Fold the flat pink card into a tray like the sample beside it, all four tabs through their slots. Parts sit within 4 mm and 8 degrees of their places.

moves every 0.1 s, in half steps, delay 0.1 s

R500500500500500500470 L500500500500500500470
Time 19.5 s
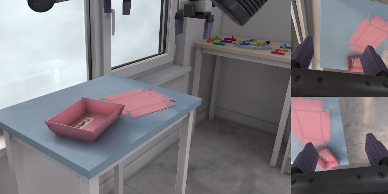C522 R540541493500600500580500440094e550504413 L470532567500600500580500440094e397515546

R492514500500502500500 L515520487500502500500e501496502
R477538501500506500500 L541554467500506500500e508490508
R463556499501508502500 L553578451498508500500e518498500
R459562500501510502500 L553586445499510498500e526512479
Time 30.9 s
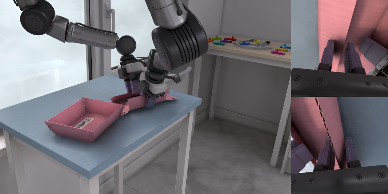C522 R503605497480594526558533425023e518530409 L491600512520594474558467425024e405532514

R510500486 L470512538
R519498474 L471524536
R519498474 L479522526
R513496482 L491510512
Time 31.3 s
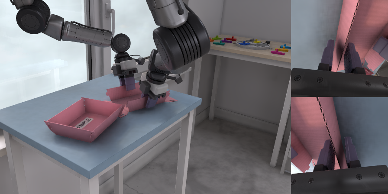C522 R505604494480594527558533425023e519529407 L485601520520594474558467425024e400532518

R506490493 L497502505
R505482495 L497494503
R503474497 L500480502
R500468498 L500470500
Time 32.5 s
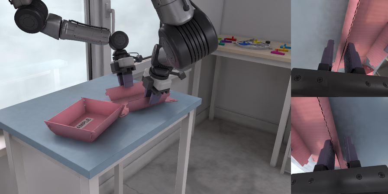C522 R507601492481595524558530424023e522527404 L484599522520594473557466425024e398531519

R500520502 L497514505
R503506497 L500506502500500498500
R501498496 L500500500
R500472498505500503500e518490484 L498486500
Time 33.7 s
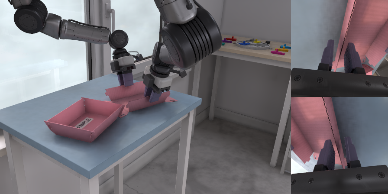C522 R507596492480595524561532427027e524526404 L484596522521595475561468427024e396532519

R516468510488464489537 L487468495512466511500
R522478512488464489500 L483480492511464513500
R523490516491464487500 L480490489509462513500
R522496518491464487500 L479498487509464513500e489508479
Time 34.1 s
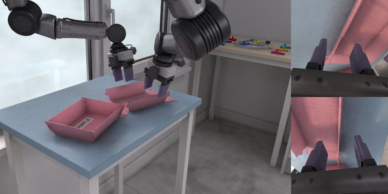C522 R511591494482598513578522441059e529523409 L481591521518598487578478441052e393533517

R523500522491464485500 L479500485507464514500
R524500528493464486500 L480500483506464516500
R523500532494464484500 L479500478506464516500
R521500534495464486500 L479500474505464514500
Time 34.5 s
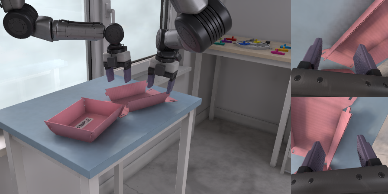C522 R516591499490599504592510463064e532521419 L476591517510599496592490463064e391535511

R517500539498464491500 L478500470502464509500
R514500543499462496500 L481500469501462504500
R509498547500460498500 L482502465500462502500
R507498549500462500500 L486500464500462500500
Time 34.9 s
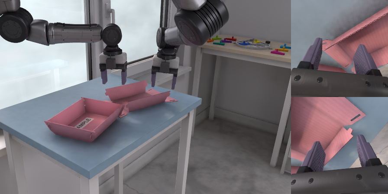C522 R519591507496600500599504490064e533519429 L472591511505600499599495490064e389537503

R500500549500462500500 L489500462500460500500
R494502548500460500500 L493500461500460500500
R491504545500460500500 L495506462500460500500e496504456
R490508543500462500500 L499510463500462500500
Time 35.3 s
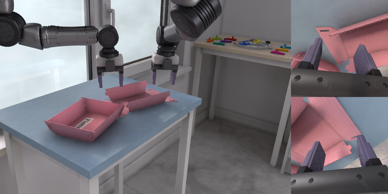C522 R519591518496600499598505519064e531517441 L470591503505600500598495519064e387539492

R484518541500462500500 L500518465500462500500
R481528535500460500500 L502528467500462500500
R483538529500460500500 L503538472500460500500
R487542521502464500500 L505544481500462500500
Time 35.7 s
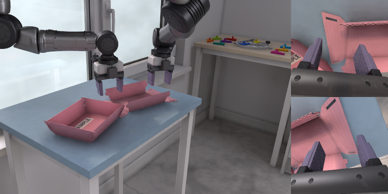C522 R516596526496600498589505546064e526515452 L470596496504600502589495546064e388540482

R491548510502472500500 L503548488500472500500
R497546503500484498500 L501546496500484500500
R498530500500492498500 L500528500
R500510500500498500500 L500510502
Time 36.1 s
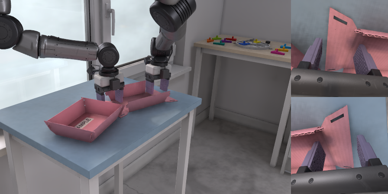C522 R514606528497600497579504561064e518516459 L470606494504600502579496561064e391539477

L500500500500500500500
L500500500
hold
R500508498 L502506500
R499514496 L502512500
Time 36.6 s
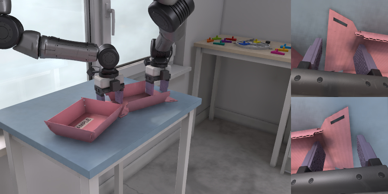C522 R514606528496600497579505561064e517516460 L470606494504600502579496561064e391539477

R492512492 L507510506500500502500
R486506488 L512504509
R483508486498500501500 L512504509500500502500
R483508486 L507506506
